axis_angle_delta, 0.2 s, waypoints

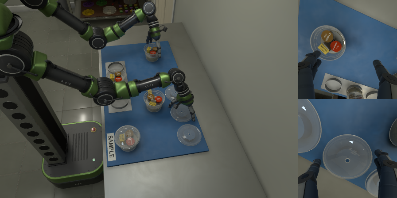R 735 -222 42, 0 0 -100, -64 77 0, 126, tips 0 -75 146, 12 74 147, -12 74 147. L 658 203 148, 1 2 -100, 28 -96 -1, 126, tips 0 73 145, 12 -72 146, -12 -72 146. Base. Camera 425 -849 985, 12 61 -78, 99 -17 2

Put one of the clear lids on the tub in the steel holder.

right position: 0.0 0.0 0.0; gripper: 11.8; thumb: 0.0 0.8 0.0; index: 0.0 -0.6 0.0; middle: 0.0 -0.7 0.0
left position: 0.0 0.0 0.0; thumb: 0.0 0.0 0.0; index: 0.0 0.0 0.0; middle: 0.0 0.0 0.0
base: 0.0 0.0 0.0
